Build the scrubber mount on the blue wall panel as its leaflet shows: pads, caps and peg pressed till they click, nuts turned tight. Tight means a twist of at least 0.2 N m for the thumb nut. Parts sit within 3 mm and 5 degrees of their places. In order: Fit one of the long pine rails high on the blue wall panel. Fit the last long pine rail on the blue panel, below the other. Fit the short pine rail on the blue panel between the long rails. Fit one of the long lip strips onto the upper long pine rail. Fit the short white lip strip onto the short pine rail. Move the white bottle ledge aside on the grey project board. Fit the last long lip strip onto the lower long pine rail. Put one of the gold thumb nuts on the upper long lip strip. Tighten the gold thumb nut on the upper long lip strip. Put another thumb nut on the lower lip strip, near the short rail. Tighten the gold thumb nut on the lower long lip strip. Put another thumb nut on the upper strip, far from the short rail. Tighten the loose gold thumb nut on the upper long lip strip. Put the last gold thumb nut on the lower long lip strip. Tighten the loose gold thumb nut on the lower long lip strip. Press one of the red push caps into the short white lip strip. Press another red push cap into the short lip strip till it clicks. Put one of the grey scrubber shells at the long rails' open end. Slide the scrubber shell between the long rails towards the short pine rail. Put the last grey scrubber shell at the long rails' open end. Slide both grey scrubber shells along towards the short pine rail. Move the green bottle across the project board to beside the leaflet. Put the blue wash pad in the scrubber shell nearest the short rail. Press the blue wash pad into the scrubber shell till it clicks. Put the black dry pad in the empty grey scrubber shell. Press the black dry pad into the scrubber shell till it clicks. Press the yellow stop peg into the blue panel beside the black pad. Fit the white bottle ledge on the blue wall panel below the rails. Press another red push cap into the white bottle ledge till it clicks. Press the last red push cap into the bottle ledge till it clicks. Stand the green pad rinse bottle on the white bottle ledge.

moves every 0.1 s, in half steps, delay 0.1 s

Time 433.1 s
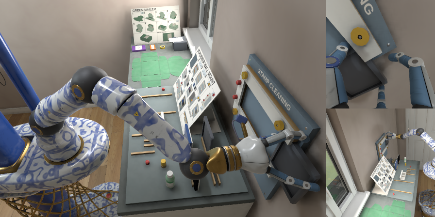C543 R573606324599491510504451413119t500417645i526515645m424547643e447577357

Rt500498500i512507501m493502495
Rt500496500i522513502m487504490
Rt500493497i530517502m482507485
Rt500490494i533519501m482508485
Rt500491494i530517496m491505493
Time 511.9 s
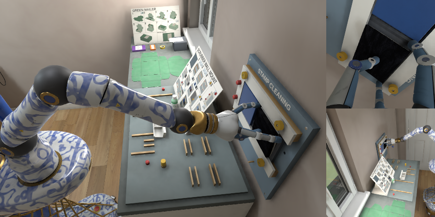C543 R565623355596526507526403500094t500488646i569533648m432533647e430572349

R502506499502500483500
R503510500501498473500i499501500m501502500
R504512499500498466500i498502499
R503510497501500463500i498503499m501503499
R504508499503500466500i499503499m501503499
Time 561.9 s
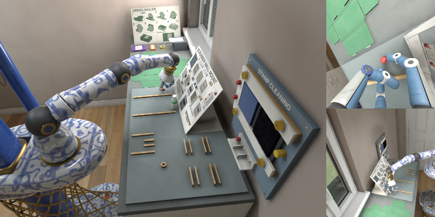C543 R488693511475591535551542425036t500528601i521512647m479512646e445619435

R497514505t500500501
R495512504
R497508503
hold
Ri501501500
Rm500500501
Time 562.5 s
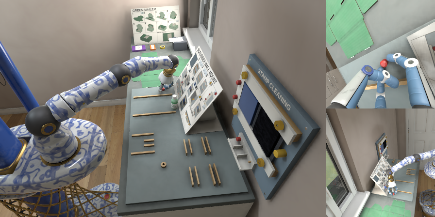C543 R487696512475591535551542425036t500529602i521512647m479512646e445621435

Ri495498501m505497501
hold
Ri495497501m505497501
Ri495497501m505497501
Ri495497501m505497501
Ri495498500m505497500
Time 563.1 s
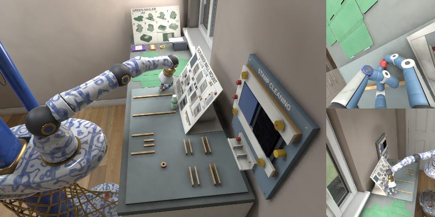C543 R487696512476591535551542425028t500528602i517509648m484509648e445621435

Ri494498500m505498500
Ri493499500m506499500
Rm507499499
Rm508499499
Rm508499498
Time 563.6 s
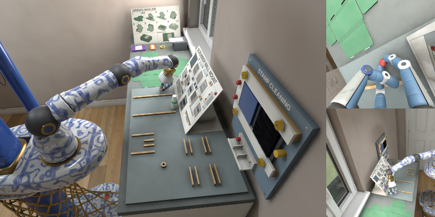C543 R487695512476591535551542425025t500529602i515507650m485507650e445621435

Ri494500498
Ri493500498
R498502501
R498484501
R500460497
R502432480499498498500
R507416458496496495500
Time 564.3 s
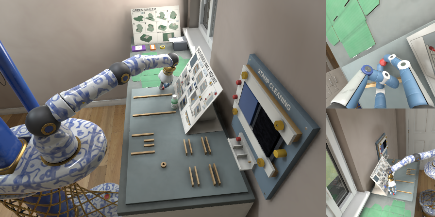C543 R487692512476591535551542425025t500529602i515508651m485507651e445618435

R510418437495496494500
R513428422494496492500i493499498
R516438409492494491500
R518446402490492490500
R521456400488490489500
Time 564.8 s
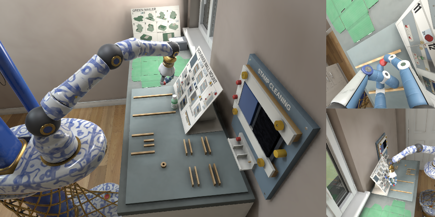C543 R490672495481593531556536426025t500529602i515508651m486507651e442592425

R523464398487490487500
R523468396487490487500
R523472396486490486500
R524476394484490484500
R524478394483490486500
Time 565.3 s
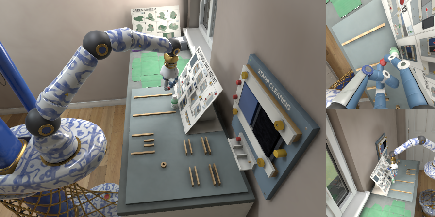C543 R496663468490597520566522428025t500529602i515508651m486507651e437576414

R527482395482490484500
R529486393482488484500
R529488393480488482500
R532490394480488482500
R533492395480488482500
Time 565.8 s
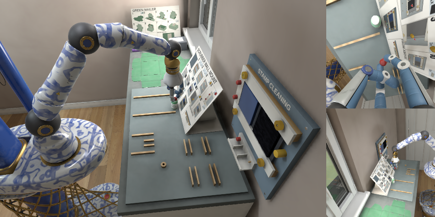C543 R504658437505600504575499434025t500528602i515508651m486507651e431565404

R534494397479488481500
R536496395481488480500
R536498395481488480500
R537500397482488478500
R539502400484486477500
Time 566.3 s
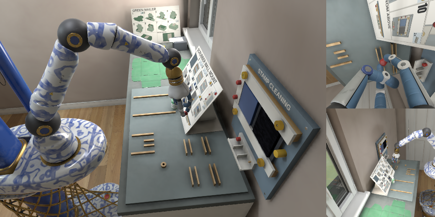C543 R513657412521597490580478444025t500529602i515508651m486507651e428562399

R542506400485484476500
R545508398486482473500
R548510404487480472500
R549512408489480470500
R548516417490478469500
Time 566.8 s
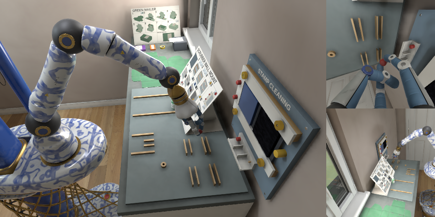C543 R526659383546587483579451462025t500529602i515508651m486507651e429560391

R548518427493476469500
R547518435495476468500
R547518441495476468500
R547520451495474468500
R548522458495474468500
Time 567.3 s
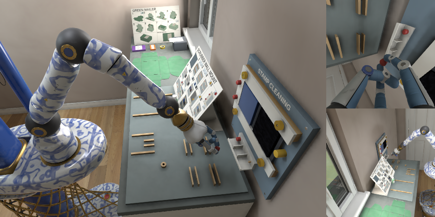C543 R539663365570571491569430482025t500528602i515508651m486507651e436565379

R550524464495476468500
R553526470495476468500
R556530477493478469500
R555532485493480472500
R552528494493486479500e545558492
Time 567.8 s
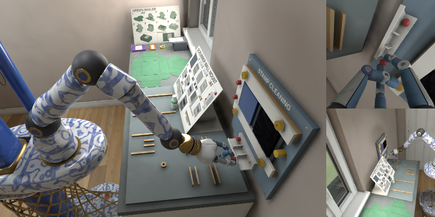C543 R552669358585552502552415498025t500529602i515508651m486507651e446575370

R543522498497492487500e534548498
R525512502499496493500
hold
hold
hold
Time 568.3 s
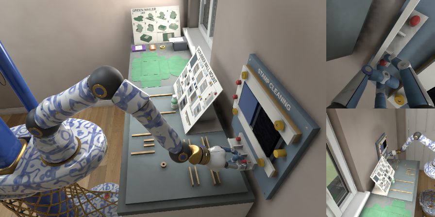C543 R561673357590543508543410504025t500529602i515508651m486507651e453584368

R506500501501496502500
R510500500500492503500
R509500498500492503500
R509500498500494503500
R508498501
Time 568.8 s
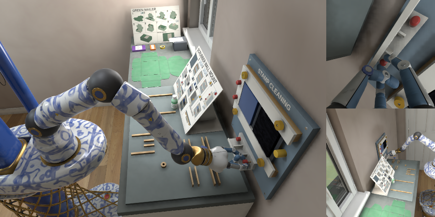C543 R562673357589544511544410506025t500529602i515508651m486507651e453585366

R508500501
hold
hold
R500498500
hold
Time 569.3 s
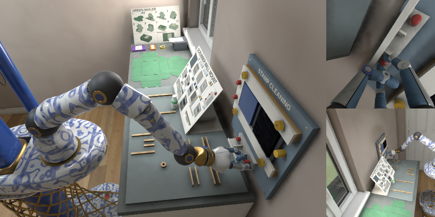C543 R564673357589545512544411506025t500528602i515508651m486507651e454586365

hold
R504500502
R508500501
hold
R503498500
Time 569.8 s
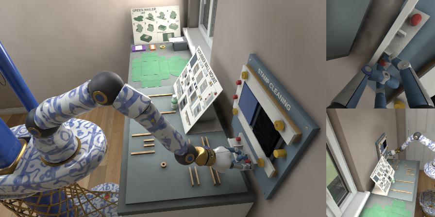C543 R565673357589545512544411506025t500529602i515509651m486507651e454587365

hold
hold
Ri505503500m495503500
hold
Rm495503500
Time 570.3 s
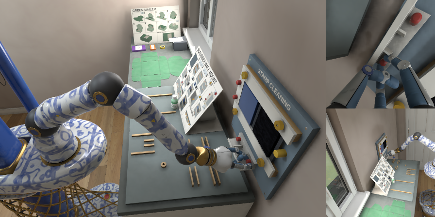C543 R565673357589545512544411506026t500529602i516509651m485507651e454587365

Ri505503499m495503499
R500500500i505503499m496504499
Ri505503499m496504499
Ri504503499m496504499
Ri503502499m497502499
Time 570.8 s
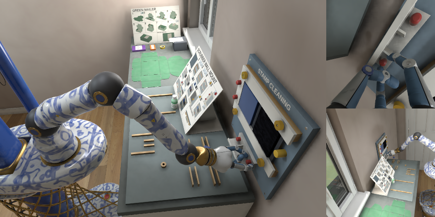C543 R565673357589545512544411506038t500528602i523513650m478512649e454587365

Ri501501498m497502498
Ri499499498m501500498
hold
hold
R492500499500502500500i499499499
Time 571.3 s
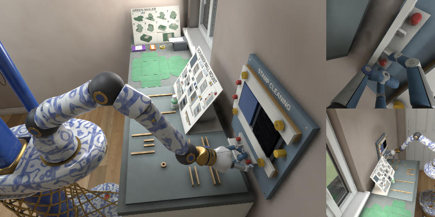C543 R565673357589545512544411506039t500529602i523514648m477514647e454587365

R482500500
R483498501500506497500
R488498502501510494500
hold
hold
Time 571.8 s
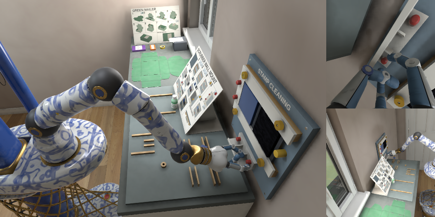C543 R562673357590543508543410504038t500529602i522513647m477514647e453585368

R499500498
hold
Ri495497501m506496500
Rm505497501
Ri495497501m505497501
Ri495497501m505497501
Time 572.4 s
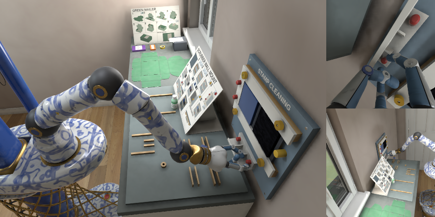C543 R562673357590543508542410504033t500529602i520511648m480511647e453585368

Ri495497500m505497500
Ri494496499m506496499
Ri492496498m507496498
Ri492496498m507496498
Ri493496498m507496498
